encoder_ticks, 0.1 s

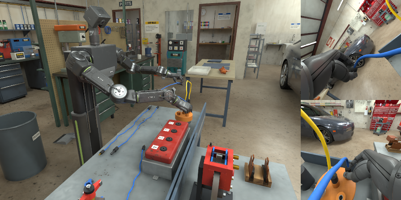R joints 52 -1 -54 51 31 -38 63, 666 101 143, 6 62 -79, 99 -10 -1, 8, tips 16 25 105, 13 53 105, 6 38 53, -9 36 47, -18 35 42. L joints -14 58 9 108 10 -38 46, 519 489 217, 46 24 -86, -85 -18 -50, 11, tips 13 -27 104, 20 -50 106, 5 -51 105, -9 -36 47, -18 -35 43. Torso joints 826. Base. Camera 894 -1053 647, -37 86 -35, 92 39 -2
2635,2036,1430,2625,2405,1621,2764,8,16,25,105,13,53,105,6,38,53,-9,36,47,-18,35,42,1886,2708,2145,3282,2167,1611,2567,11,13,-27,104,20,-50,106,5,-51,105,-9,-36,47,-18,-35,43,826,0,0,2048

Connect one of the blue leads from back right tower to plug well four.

2638,2040,1433,2642,2403,1604,2769,12,16,22,105,13,57,105,6,37,53,-9,35,47,-18,35,42,1884,2708,2147,3284,2167,1611,2567,0,15,-40,100,19,-43,103,5,-46,103,-9,-36,47,-18,-35,43,826,0,0,2048
